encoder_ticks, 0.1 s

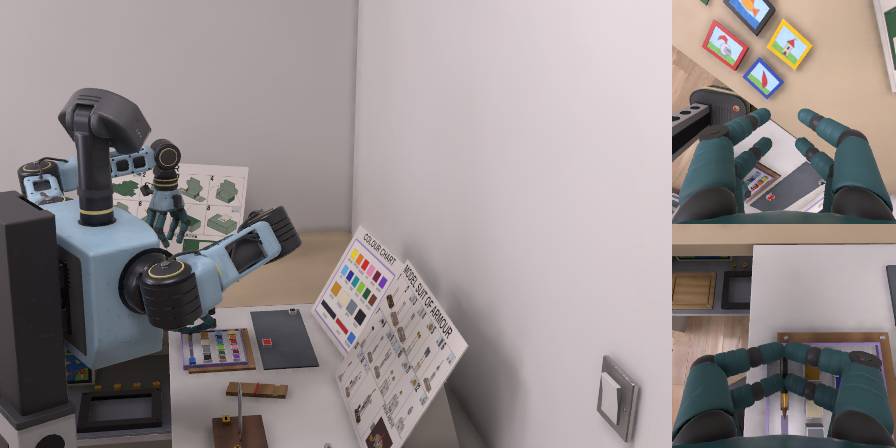R joints 100 -11 -118 96 -116 38 -26, 361 215 31, 26 48 -84, 88 -47 0, 0, tips 19 -6 108, 19 7 108, -19 8 109, -19 -8 109. L joints 104 81 -96 95 93 -97 -153, 443 457 165, 0 0 -100, 98 21 0, 27, tips 19 22 131, 19 -22 131, -19 -21 131, -19 21 131. Torso joints 644. Base. Camera -627 -1516 931, 60 73 -31, 78 -63 2
3191,1918,707,3138,723,2485,1753,0,19,-6,108,19,7,108,-19,8,109,-19,-8,109,3233,2964,953,3128,3103,942,304,27,19,22,131,19,-22,131,-19,-21,131,-19,21,131,644,0,0,2048

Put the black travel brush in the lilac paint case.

3190,1917,707,3135,728,2485,1749,0,19,-6,108,19,6,108,-19,6,108,-19,-6,108,3233,2964,953,3128,3103,942,304,27,19,21,131,19,-21,131,-19,-22,130,-19,21,131,644,0,0,2048
